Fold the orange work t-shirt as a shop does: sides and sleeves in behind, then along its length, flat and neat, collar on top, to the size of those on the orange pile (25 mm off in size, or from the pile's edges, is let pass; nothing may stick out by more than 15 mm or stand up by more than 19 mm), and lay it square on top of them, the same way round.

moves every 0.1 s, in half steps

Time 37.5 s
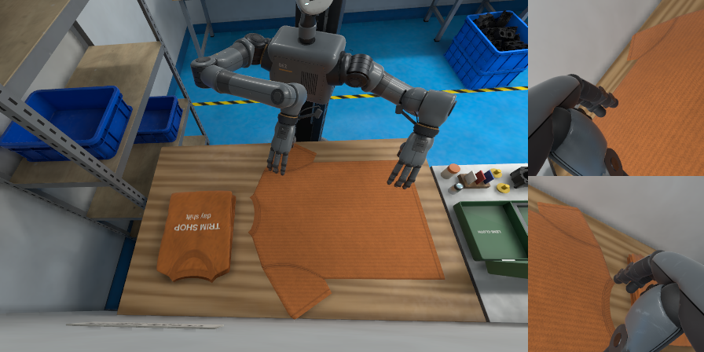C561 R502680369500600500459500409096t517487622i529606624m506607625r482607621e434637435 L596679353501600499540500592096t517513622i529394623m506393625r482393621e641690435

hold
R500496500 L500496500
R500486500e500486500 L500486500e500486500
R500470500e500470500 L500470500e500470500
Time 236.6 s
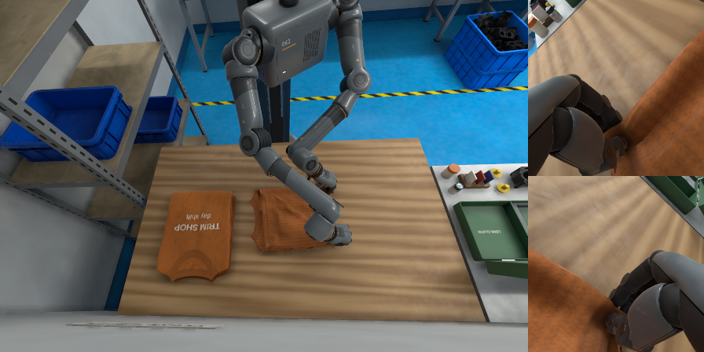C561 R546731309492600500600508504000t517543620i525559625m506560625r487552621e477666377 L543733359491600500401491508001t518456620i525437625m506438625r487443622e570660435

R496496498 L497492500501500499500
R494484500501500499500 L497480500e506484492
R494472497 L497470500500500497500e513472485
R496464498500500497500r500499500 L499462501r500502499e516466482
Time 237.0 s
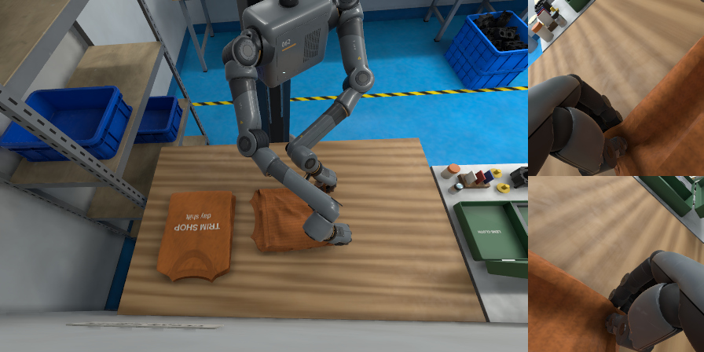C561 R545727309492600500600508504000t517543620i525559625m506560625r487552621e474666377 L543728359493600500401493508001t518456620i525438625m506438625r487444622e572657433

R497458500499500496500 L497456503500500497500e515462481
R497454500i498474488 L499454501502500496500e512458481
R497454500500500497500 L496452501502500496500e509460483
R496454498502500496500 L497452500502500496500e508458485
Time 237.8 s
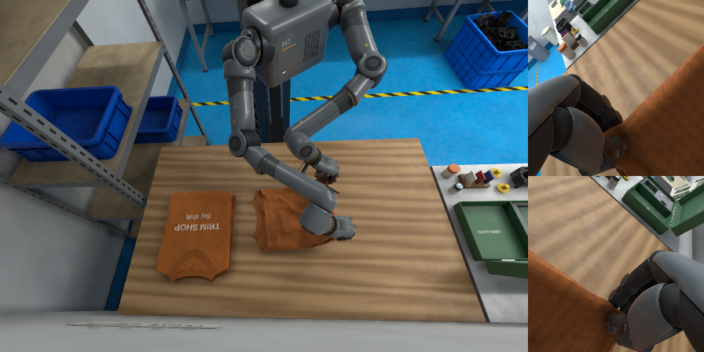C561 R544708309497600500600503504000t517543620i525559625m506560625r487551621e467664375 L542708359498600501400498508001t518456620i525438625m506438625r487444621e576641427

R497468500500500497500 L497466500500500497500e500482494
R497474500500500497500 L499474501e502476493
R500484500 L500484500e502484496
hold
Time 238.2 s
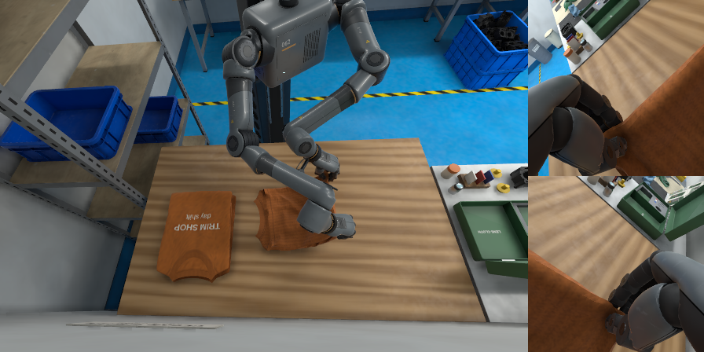C561 R544703309500600501600500504000t517543620i525559625m506560625r487551621e466664374 L541702359499600501400499508001t518456620i525438625m506438625r487444621e577637426

hold
hold
hold
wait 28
R499488501499500499500 L500488503499500499500
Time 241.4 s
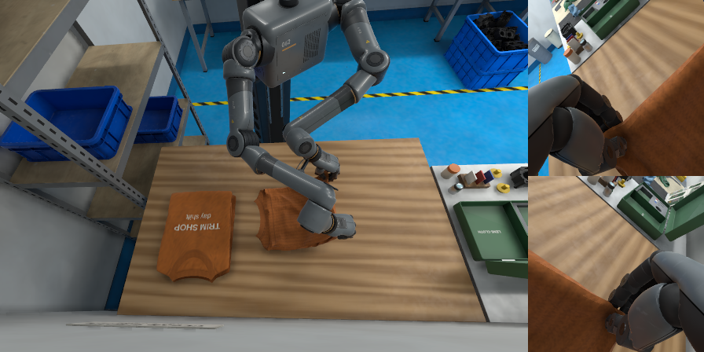C561 R544703309500600501600500504000t517543620i525559625m506560625r487551621e466664374 L541702359499600501400499508001t518456620i525438625m506438625r487444621e576637426

R497476500 L499476501499500496500e497476494
R497466500499500496500 L499468501499500496500e498460491
R497462500 L497464503499500496500m500514494e496454490
R496458501500500497500 L496460501500500494500e492450491
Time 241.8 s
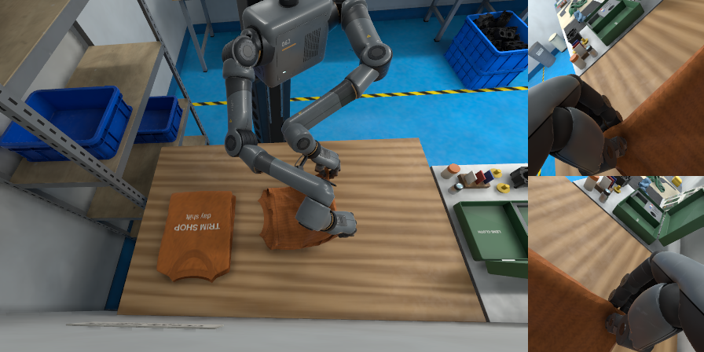C561 R543697309502600500600498504000t517543620i525559625m506560625r487551621e464663374 L541697359502600500400502508001t518456620i525438625m506438625r487444621e576629424

R497454500500500494500 L497456500e489446491
R497452500500500494500 L499452501500500494500e490444493
R494450500500502494500e497498494 L497450503500500494500e489448497
R494448500500500494500e493488493 L496448501500500494500e487448498
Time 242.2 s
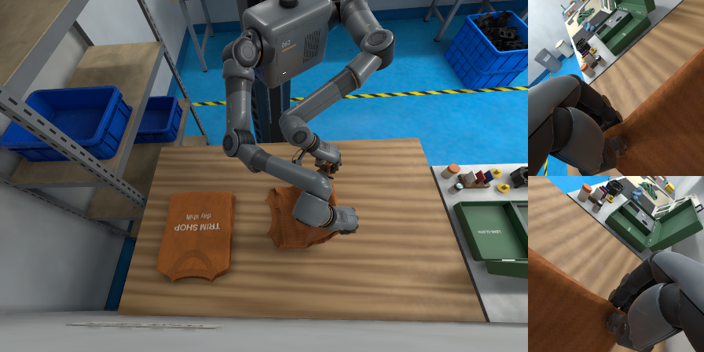C561 R543686309506600500600494504000t517543620i525559625m506560625r487551621e463662373 L540686359506600499401506508001t518456620i525438625m506438625r487444621e574618423

R496448501500500494500 L497446500500500494500e482446498
R496448501500500494500 L496448501500500494500e479442500
R494446500500500494500 L496448501500500494500e479444503
R496446498500500494500 L496448501499500493500e478448506
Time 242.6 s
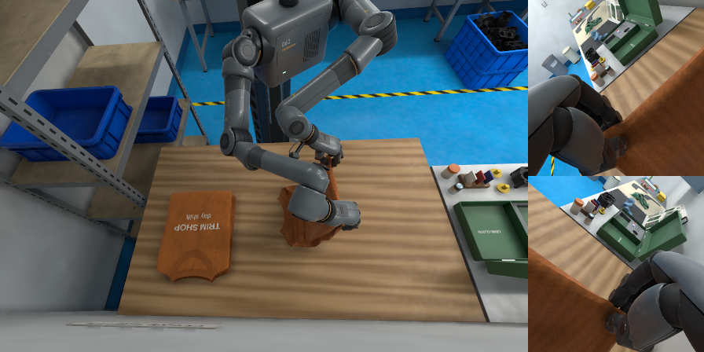C561 R542674309510599500599490504000t517543620i525559625m506560625r487551621e461658371 L539674359510599499401510508001t518456620i525438625m506438625r487444621e570605423

R497450500502500496500 L497450500499500493500e477450507
R497452500502500496500 L499452501500498494500e476450509
R496454501500500494500 L499454501500498494500e477456510
R496458501500500494500 L496458501e481466509
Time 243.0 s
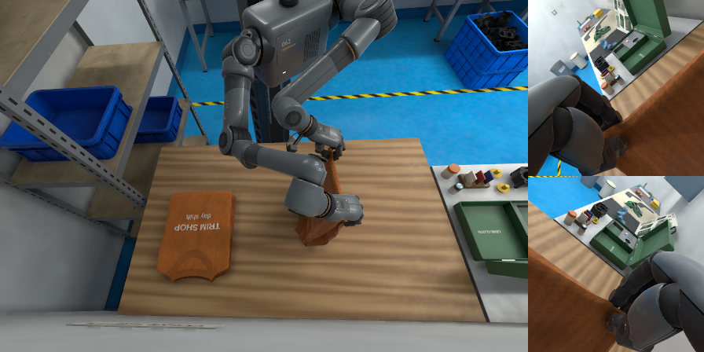C561 R541664309514599500599486504000t517543620i525559625m506560625r487551621e461655370 L538664359515599499401515507001t518456620i525437625m506438625r487444621e565595425

R497460500 L496462501500500497500e490478507
R497466500500500497500 L497466500499500496500e497490503
R499474501500500497500 L497472500
R500484500 L500486500500502497500
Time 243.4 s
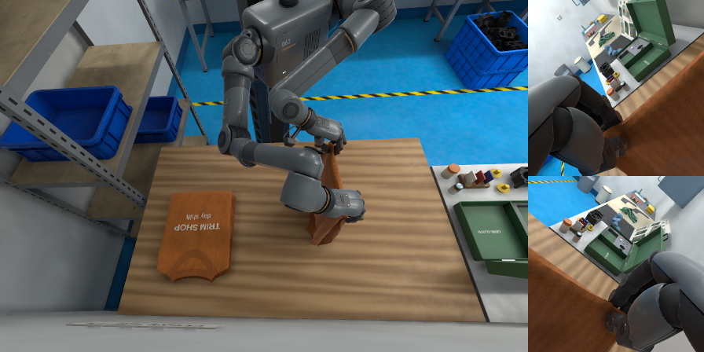C561 R540657309517599501598483504000t517543620i525559625m506560625r487551621e461653369 L537656359517599498402517507001t518456620i525437625m506438625r487444621e564592426

L500494500
L499498501500500500500
hold
hold
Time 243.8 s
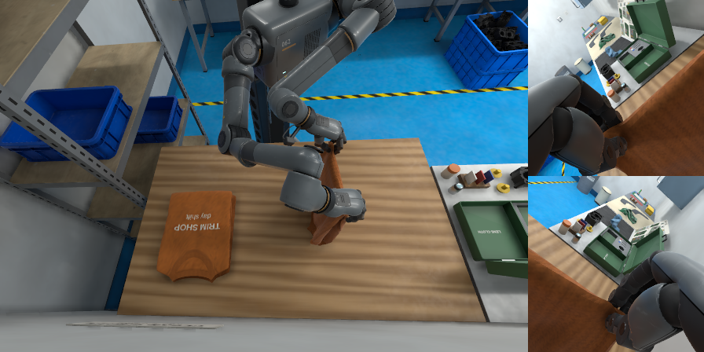C561 R540656309517599501598483504000t517543620i525559625m506560625r487551621e461652368 L537656359518598498402518508001t518456620i525437625m506438625r487444621e564591426

hold
hold
hold
hold
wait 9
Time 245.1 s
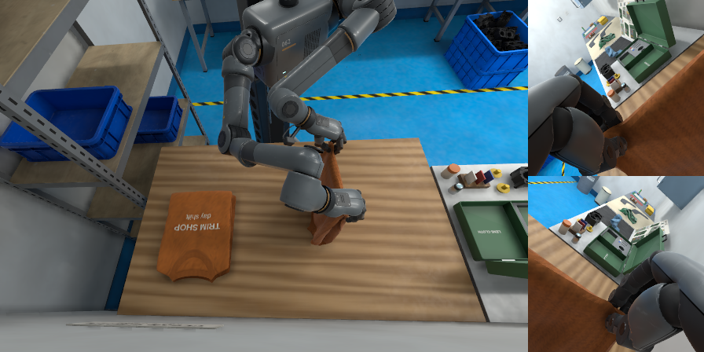C561 R540656309517599501598483504000t517543620i525559625m506560625r487551621e461652368 L537656359518598498402518508001t518456620i525437625m506438625r487444621e564591426

R500496500 L501498501
R500488500e499490501 L501488501e504494499
R500472503e499474501 L500472500e503478497
R500456503e499460501 L499458501e500462500
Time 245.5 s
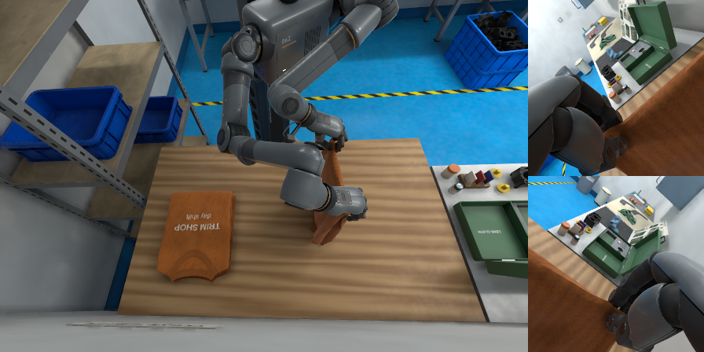C561 R540651309517599501598483504000t517543620i525559625m506560625r487551621e461649368 L538651359518598498402518508001t518456620i525437625m506438625r487444621e564589426

R499448501e501454499 L500448503e500454500
R500448500e501454499 L500448503e501454501
R501454501e500458500 L500454500e500458500
R500458500e500460500 L500460500e500460500
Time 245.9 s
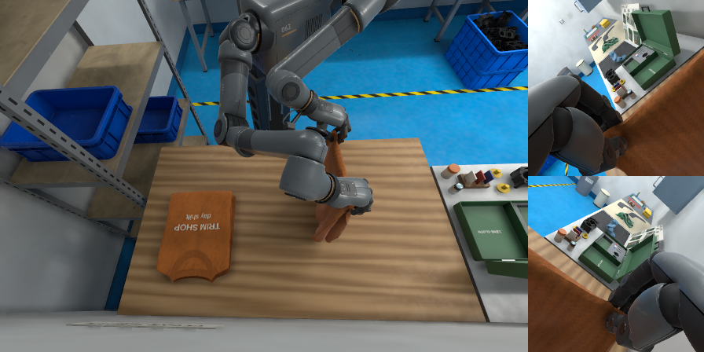C561 R540642309517599501598483504000t517543620i525559625m506560625r487551621e461639368 L537642359518598498402518508001t518456620i525437625m506438625r487444621e564579426

R500460500e500462500 L500462500e500460500
R500464500e499464501 L500464503e500462500
R500476500e496470504 L500476503e499468499
hold
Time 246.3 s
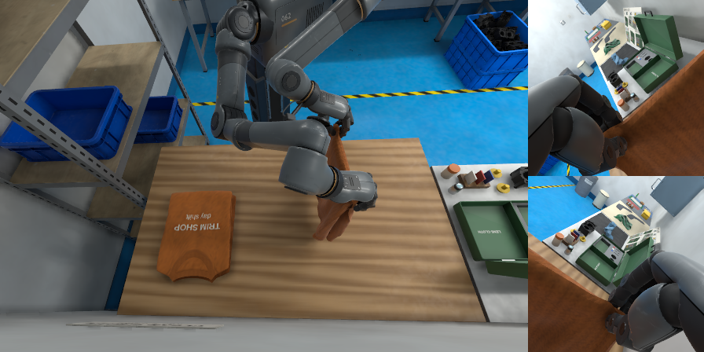C561 R540634309517599501598483504000t517543620i525559625m506560625r487551621e461631368 L537634359518598498402518508001t518456620i525437625m506438625r487444621e564571426

R500500500
hold
hold
hold
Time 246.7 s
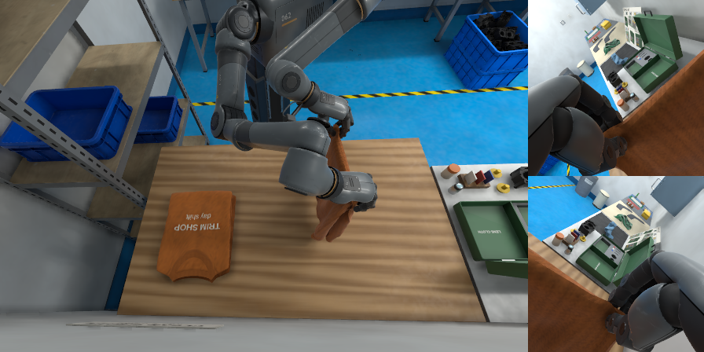C561 R540635309517599501598483504000t517543620i525559625m506560625r487551621e461631368 L537635359518598498402518508001t518456620i525437625m506438625r487444621e564571426

hold
hold
hold
hold
hold
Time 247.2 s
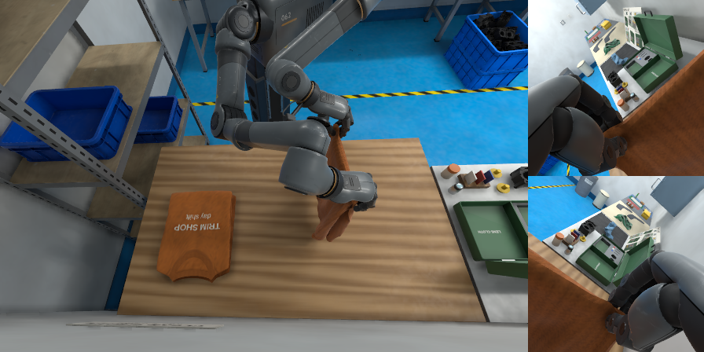C561 R540635309517599501598483504000t517543620i525559625m506560625r487551621e461631368 L537635359518598498402518508001t518456620i525437625m506438625r487444621e564571426

hold
hold
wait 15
B500500499
B500500494
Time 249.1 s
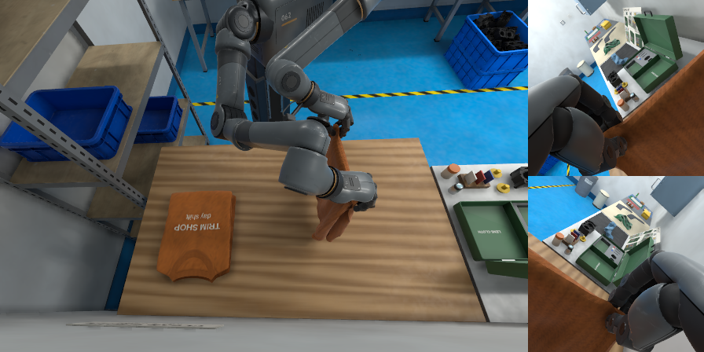C561 R540635309517599501598483504000t517543620i525559625m506560625r487551621e461631368 L537635359518598498402518508001t518456620i525437625m506438625r487444621e564571426

B500500486
B500500474
R496498501 B500500464
R494498500 L494498500 B500500455
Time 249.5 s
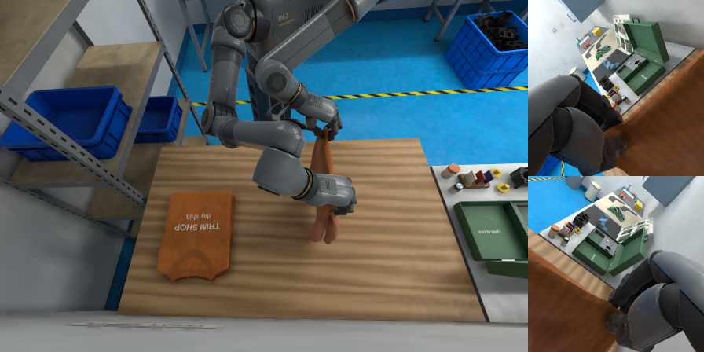C561 R529634307517599500599483498000t517543620i525559625m506560625r487551621e453631371 L529635357517598497403517514001t518456620i525437625m506438625r487444621e560571422

R494498500 B500500447
R496498501499502499500 L496498501 B500500440
B500500433
B500500428
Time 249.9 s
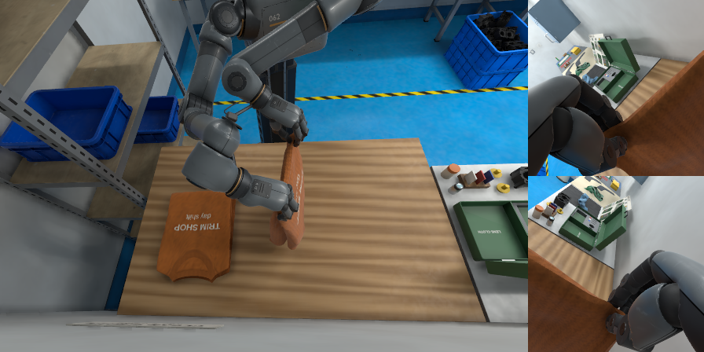C561 R492634305517598495596483477000t516543620i525559625m506560625r487551621e434632382 L502634354516598494408518534001t518455620i525437625m506438625r487444621e548571413

R497498500 B500500424
Lt504471483 B500500422
B500500420
B500500420
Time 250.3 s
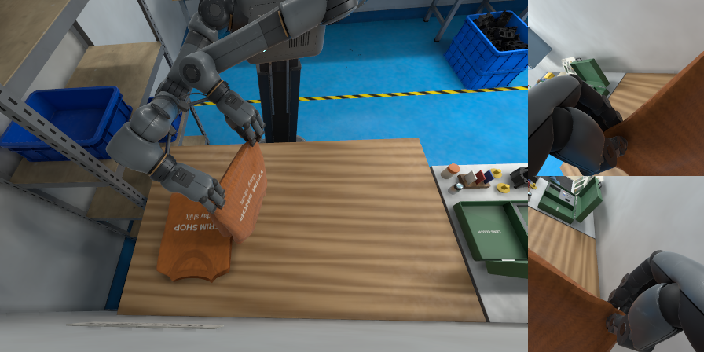C561 R455635311516598492589482457000t516544620i524558625m506560625r487551621e412631401 L476635357515598490417518552001t518455620i525437625m506438625r487444621e531571404

B500500421
B500500424
B500500428
B500500432
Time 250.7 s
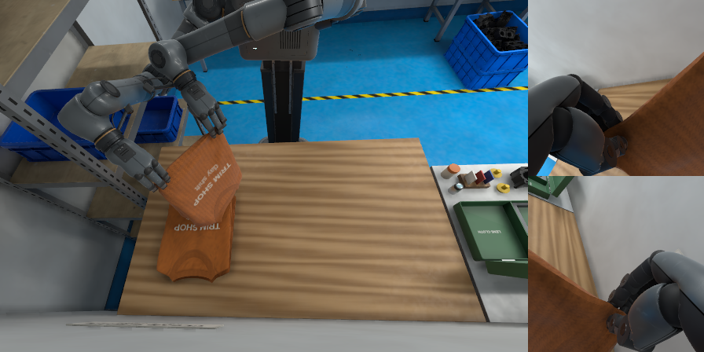C561 R412634329513598488575482436000t515544620i524558625m506560625r487551621e396631423 L444634368512598487433518572001t519455620i525437625m506438625r487444621e511571399

B500500439
B500500448
R504500499 B500500456
B500500465
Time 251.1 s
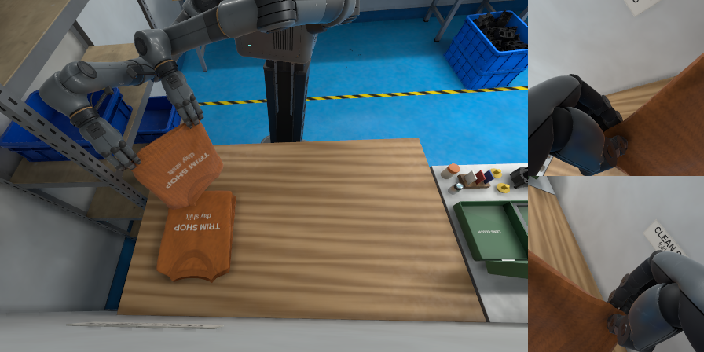C561 R390635345511598486564482425000t515544620i524558625m506560625r487551621e387632442 L427634378510598485445518581001t519455620i525437625m506438625r487444621e497571399

R504498499 L504500499 B500500474
R504498499 B500500484
L503500497 B501500493
R503500497 B508500499
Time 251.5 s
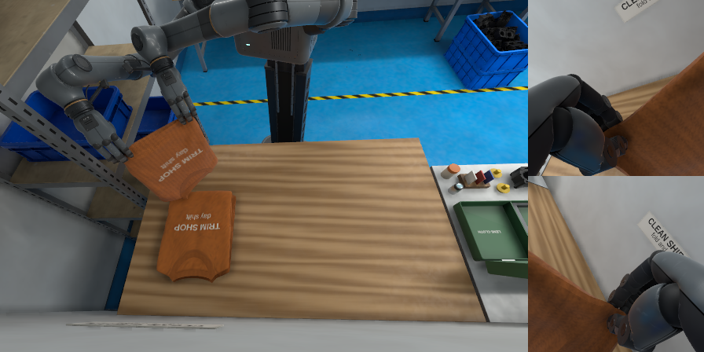C561 R384634349511598486561482423000t515544620i524558625m506560625r487551621e385632448 L423635381509598485448518584001t519455620i525437625m506438625r487444621e493571399

L503498497 B520500501
B534500501
B545500501
B552500500
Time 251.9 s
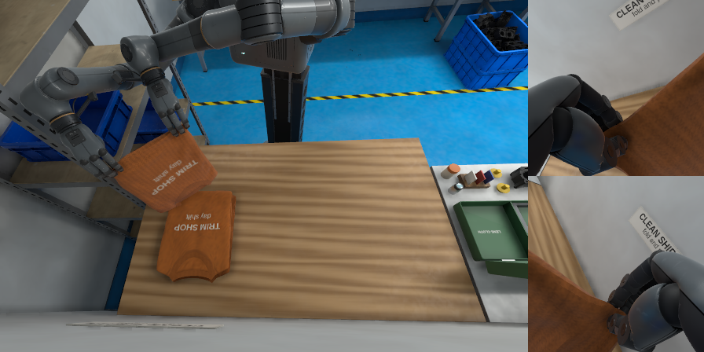C561 R380634337510598485561482423000t515544620i524558625m506560625r487551621e381632435 L419634369509598484448518584001t519455620i525437625m506438625r487444621e488571386

B552500500
R501498501 L501500501 B549500500
R504494507500498500500 B540500500
R505492509 B528500500
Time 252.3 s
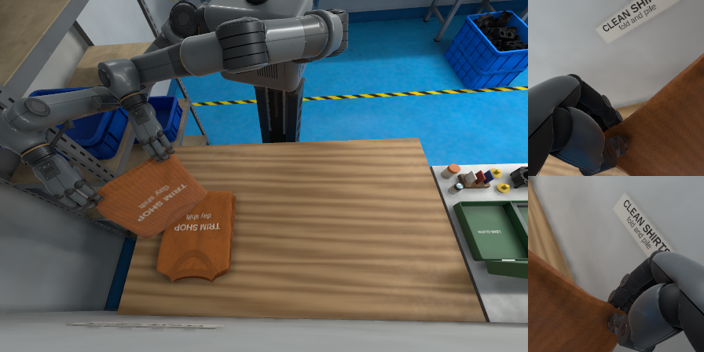C561 R372635314511599487562483423000t515544620i524558625m506560625r487551621e374631415 L411635346509598485448517584001t519455620i525437625m506438625r487444621e481571366

B513500499
hold
hold
hold
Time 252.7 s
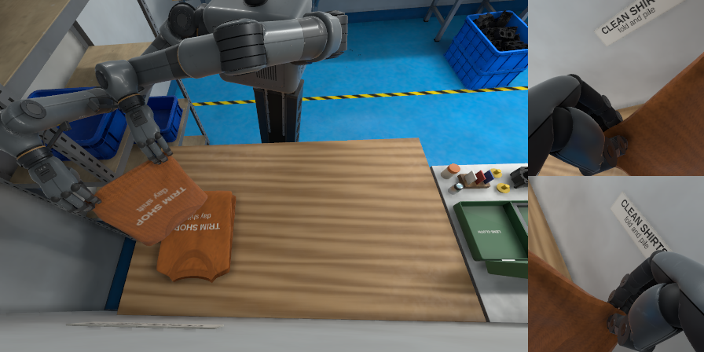C561 R372634314511598486562483423000t515544620i524558625m506560625r487551621e372631412 L410634346509598485448518584001t519455620i525437625m506438625r487444621e480571363

hold
hold
hold
hold
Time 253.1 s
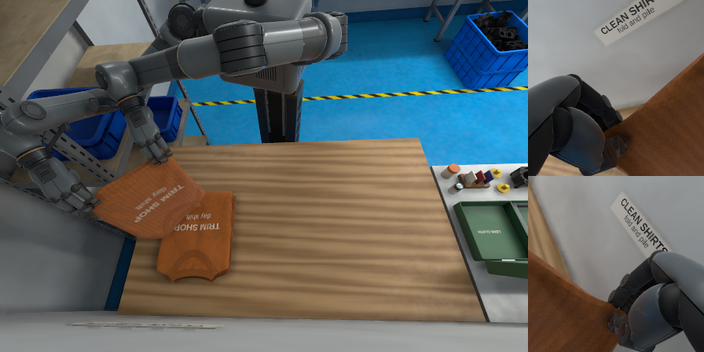C561 R371635313511598486561483423000t515544620i524558625m506560625r487551621e372631412 L410635345509598485448518584001t519455620i525437625m506438625r487444621e480571363

hold
hold
hold
hold
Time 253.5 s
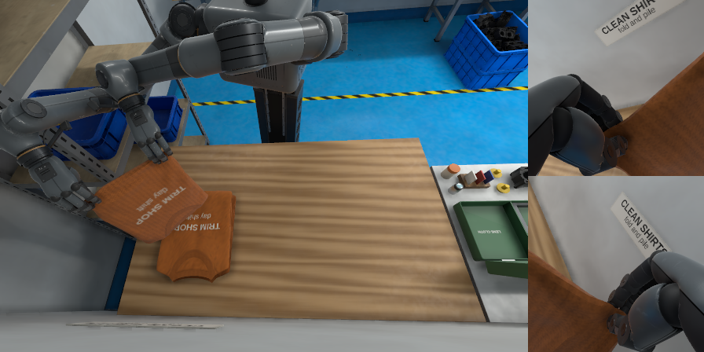C561 R372634313511598486562483423000t515544620i524558625m506560625r487551621e372631412 L410634345509598485448518584001t519455620i525437625m506438625r487444621e480571363

hold
hold
hold
hold
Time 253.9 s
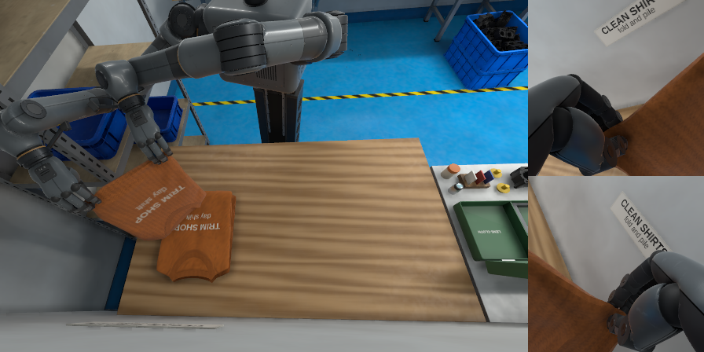C561 R372635313511598486562483423000t515544620i524558625m506560625r487551621e372631412 L410634345509598485448518584001t519455620i525437625m506438625r487444621e480571363

hold
hold
hold
hold
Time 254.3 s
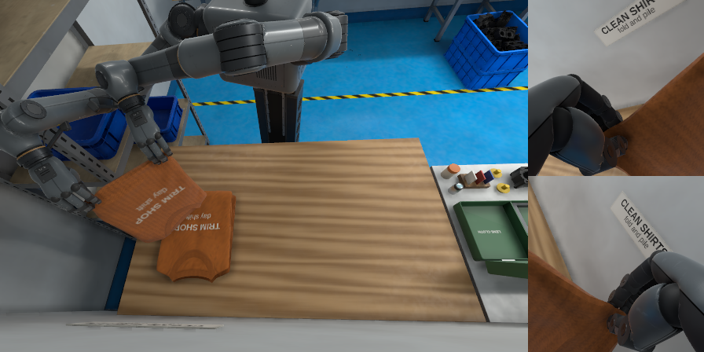C561 R371635313511598486562483423000t515544620i524558625m506560625r487551621e372631412 L410635345509598485448518584001t519455620i525437625m506438625r487444621e480571363

hold
hold
hold
hold
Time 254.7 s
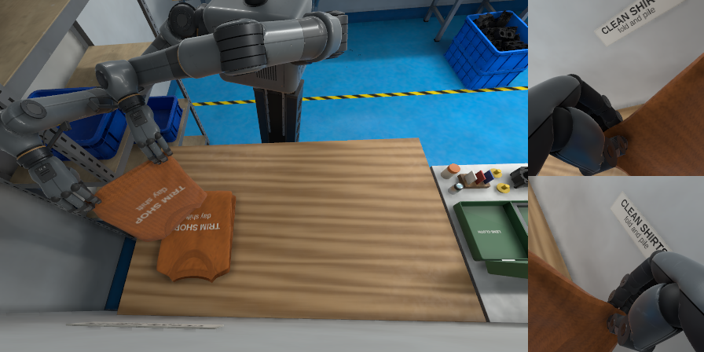C561 R372635313511598486562483423000t515544620i524558625m506560625r487551621e372631412 L410634345509598485448518584001t519455620i525437625m506438625r487444621e480571363

hold
hold
hold
hold
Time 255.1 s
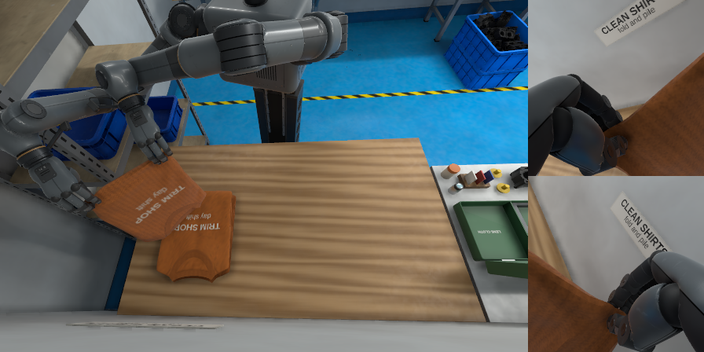C561 R372635313511598486562483423000t515544620i524558625m506560625r487551621e372631412 L410634345509598485448518584001t519455620i525437625m506438625r487444621e480571363

hold
hold
hold
L501500499
R503498494500504500500 L505498490500504500500
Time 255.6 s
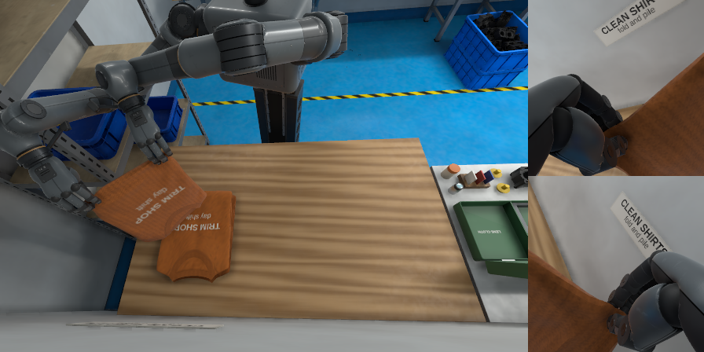C561 R371635313511598486561483423000t515544620i524558625m506560625r487551621e372631412 L410635345509598485449518584001t519455620i525437625m506438625r487444621e480571363

R503498489499506499500 L511498482499506499500e511482498
R505498485499508499500 L514498477499506499500e513474502
R506498483499508499500 L514496471500508500500e517478495
R506496483497510500500 L513496469500510500500
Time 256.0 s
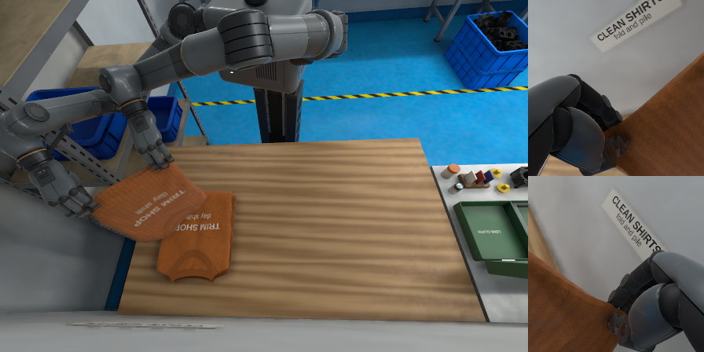C561 R372634310511598485556481420000t515544620i524558625m506560625r487551621e373631411 L413634339509598484454519587001t519455620i525437625m506438625r487444621e483567362

R507496480497510500500 L514496468499510499500
R505496479499510499500 L517498465497510500500
R507496478499512499500t507530483 L517498463497512500500
R508496476497514500500 L517496460499512499500
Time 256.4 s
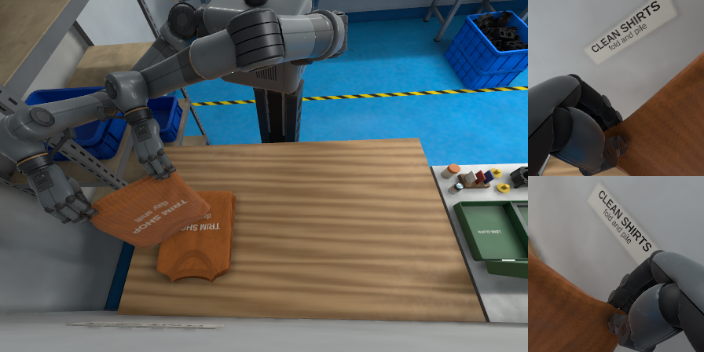C561 R374634305510598482549480415000t514544620i524557625m506560625r487551621e374632409 L416634331508598481462520590001t519455620i525437625m506438625r487444621e489565358

R508496476496512498500i498475488 L519496458499512499500
R507498475496512498500t508530483r500499500 L519498458496512498500
R508498473497514500500 L517498457496512498500
R510498472496514498500 L518498454497512500500e528490486
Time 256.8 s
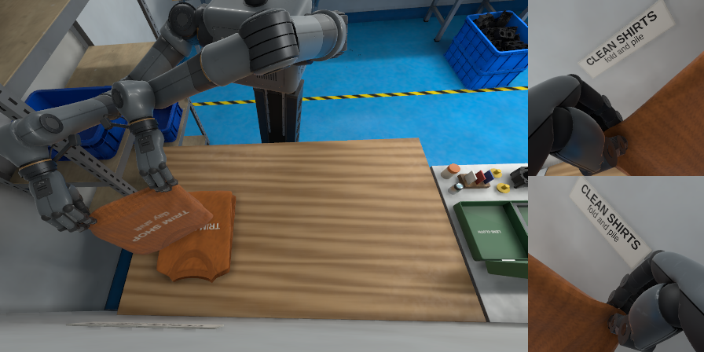C561 R375633299510597479540477411000t514544620i524557625m506560626r487551621e376632407 L420633321508597478470523593001t519455620i525437625m506438625r487445621e495564354

R510498472496512498500m500484493 L519498453497514500500i498526489
R510498472494512500500 L519498450496514498500e534504477
R510496472494514500500i498475488 L518498451494512500500
R511498471496514498500m500484492 L518498451496512501500
